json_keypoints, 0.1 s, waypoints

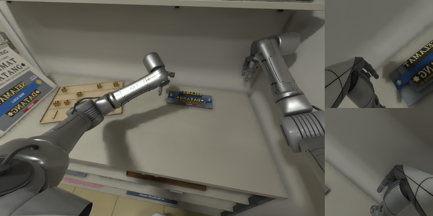R 882 -197 966, 0 0 -100, 98 22 0, 21, tips 14 25 134, 16 77 135, 7 47 80, -11 43 71. L 755 224 881, 0 1 -100, -100 -6 0, 54, tips 11 -2 135, 16 -97 135, 7 -47 80, -10 -44 71. Base. Head 18 45. Camera 135 25 1371, 67 22 -71, 31 -95 0
{"right": {"points": [882.5, -196.6, 1086.4, 862.3, -201.0, 966.5, 902.1, -192.0, 966.4], "thumb": [14.4, 24.9, 133.9], "index": [16.1, 77.1, 135.5], "middle": [7.2, 46.7, 80.3], "ring": [-10.7, 43.3, 71.3]}, "left": {"points": [754.8, 223.3, 1000.5, 718.1, 222.0, 880.4, 792.0, 226.2, 880.6], "thumb": [10.5, -2.0, 135.3], "index": [16.4, -97.0, 135.3], "middle": [6.9, -47.4, 79.8], "ring": [-10.5, -43.5, 70.8]}, "base": [0.0, 0.0, 0.000], "head": [0.316, 0.785]}

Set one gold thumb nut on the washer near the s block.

{"right": {"points": [882.3, -196.4, 1086.4, 862.2, -201.2, 966.4, 902.5, -192.6, 966.4], "thumb": [14.5, 24.3, 134.0], "index": [16.1, 77.5, 135.5], "middle": [7.1, 46.7, 80.4], "ring": [-10.7, 43.6, 70.5]}, "left": {"points": [730.7, 297.6, 997.6, 698.4, 298.7, 877.7, 762.0, 297.3, 877.5], "thumb": [11.6, -7.9, 134.2], "index": [16.1, -83.1, 135.4], "middle": [6.8, -47.4, 79.9], "ring": [-10.5, -43.9, 70.0]}, "base": [0.2, -0.3, 0.000], "head": [0.322, 0.785]}
